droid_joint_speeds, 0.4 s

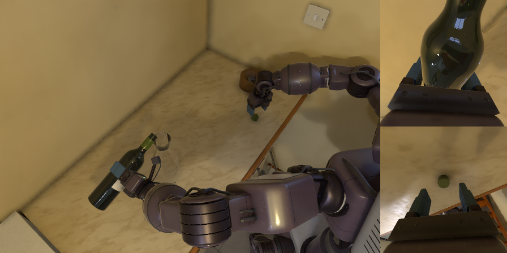R joints 109 8 -92 60 -78 75 -128, 620 200 71, 0 1 -100, 35 -94 0, 62. L joints 64 137 -115 116 -49 -55 103, 314 778 200, 75 66 -4, 24 -33 -91, 72. Torso joints 204. Camera -176 596 1063, 60 -7 -80, -13 -99 -1

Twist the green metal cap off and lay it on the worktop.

[0.13, 0.08, 0.10, 0.05, 0.07, 0.14, 0.01, 0.34, -0.01, 0.00, 0.01, 0.00, 0.00, 0.02, -0.01, 0.34, 0.000]
